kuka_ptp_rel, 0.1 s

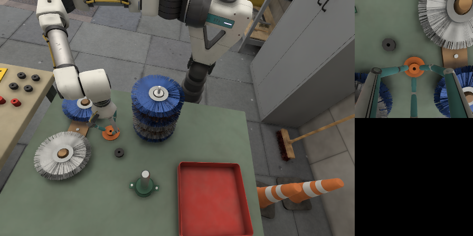R joints 96 71 -106 108 -95 76 -18, 459 -322 47, 0 0 -100, -56 -83 0, 36, tips 0 -24 199, 21 13 200, -21 12 199. Torso joints 286. Base. Camera 785 -73 782, -54 3 -84, -22 96 17

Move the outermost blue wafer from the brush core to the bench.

PTP_REL {A1 1.85, A2 0.02, A3 1.05, A4 0.78, A5 1.46, A6 2.54, A7 0.56}
GRIP(57.6)
SET_thumb({thumb_x 0.0, thumb_y -5.7, thumb_z 0.0})
SET_index({index_x 4.9, index_y 2.5, index_z 0.0})
SET_middle({middle_x -5.5, middle_y 3.0, middle_z 0.1})
SET_torso({t1 1.8})
